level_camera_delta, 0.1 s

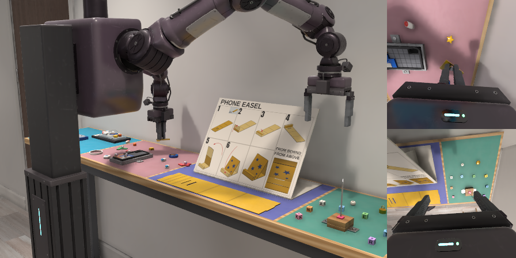R 376 226 1195, 0 100 0, 71 0 -70, 110. L -147 414 1837, 0 100 0, 74 0 68, 10. Base. Camera 1285, 0 20 98, 100 1 0

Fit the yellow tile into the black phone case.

R500500500 L491500488500535500490 B500500500
